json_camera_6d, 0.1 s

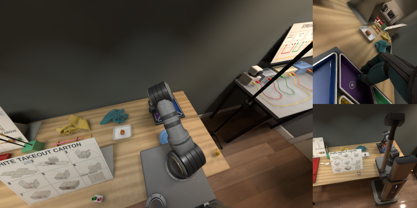R -23 74 846, 1 61 79, -95 24 -18, 0, tips 13 29 104, 18 42 105, 3 42 105. Base. Camera 748, 0 -61 -79
{"arm": {"position": [-0.023, 0.074, 0.846], "rotation": [0.298, 0.754, -0.585, -0.954, 0.241, -0.176], "gripper": 0.000, "thumb": [0.013, 0.029, 0.104], "index": [0.018, 0.042, 0.105], "middle": [0.003, 0.042, 0.105]}, "base": [0.000, 0.000, 0.000]}

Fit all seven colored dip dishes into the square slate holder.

{"arm": {"position": [-0.022, 0.074, 0.845], "rotation": [0.298, 0.754, -0.585, -0.954, 0.242, -0.175], "gripper": 0.002, "thumb": [0.013, 0.028, 0.103], "index": [0.018, 0.044, 0.105], "middle": [0.004, 0.044, 0.105]}, "base": [0.000, 0.000, 0.000]}
